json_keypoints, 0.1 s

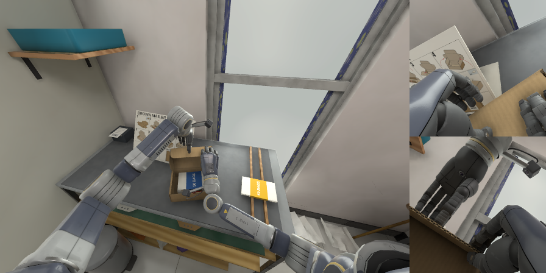R 589 -59 1047, 96 -2 -29, 29 0 96, 0, tips 15 37 124, 21 51 126, 5 51 125, -13 50 121, -27 49 109. L 620 10 1055, -10 0 -100, -100 3 10, 39, tips 14 -19 124, 21 -73 125, 4 -74 125, -13 -74 122, -28 -76 109. Base. Camera 118 -10 1510, 78 -9 -62, -11 -99 0
{"right": {"points": [474.2, -56.2, 1081.5, 586.0, -58.8, 1037.0, 591.9, -58.7, 1056.2], "thumb": [15.4, 37.1, 124.3], "index": [20.7, 50.7, 125.7], "middle": [4.9, 51.0, 124.7], "ring": [-12.9, 49.6, 121.4], "little": [-27.4, 49.1, 108.7]}, "left": {"points": [631.9, 10.4, 1174.2, 590.9, 10.9, 1057.6, 649.8, 9.4, 1051.9], "thumb": [14.2, -19.3, 124.4], "index": [20.9, -73.4, 125.1], "middle": [4.1, -73.5, 125.0], "ring": [-12.8, -73.7, 121.7], "little": [-27.9, -75.7, 109.4]}, "base": [0.0, 0.0, 0.000]}

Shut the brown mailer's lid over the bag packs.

{"right": {"points": [475.3, -56.0, 1081.9, 586.7, -58.5, 1036.1, 592.7, -58.5, 1055.2], "thumb": [14.9, 36.4, 124.3], "index": [20.3, 52.1, 125.7], "middle": [4.9, 52.5, 124.7], "ring": [-12.9, 51.2, 121.4], "little": [-27.4, 50.1, 108.7]}, "left": {"points": [631.2, 10.0, 1167.8, 592.1, 10.7, 1051.0, 648.2, 9.3, 1045.8], "thumb": [18.1, -21.7, 124.5], "middle": [4.1, -73.6, 125.0], "ring": [-12.7, -73.6, 121.7], "little": [-27.9, -75.8, 109.4]}, "base": [-0.1, 0.0, 0.000]}
